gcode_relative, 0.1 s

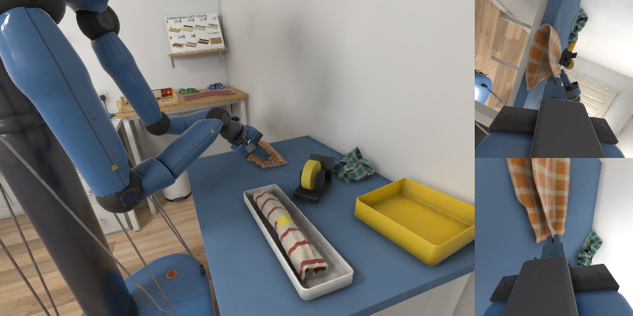R 517 25 47, 67 17 -72, 70 18 69, 2. L 500 251 48, 31 -91 -26, 22 -20 95, 2. Base. Camera 275 -688 397, 18 89 -42, 97 -24 -10

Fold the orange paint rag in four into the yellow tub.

T1 G91 G1 X-2.7 Y-0.1 Z-2.8 A0.3 B-0.6 C0.0 S0.2
T2 G91 G1 X-3.1 Y0.1 Z-2.8 A0.2 B-1.2 C-0.2 S0.0
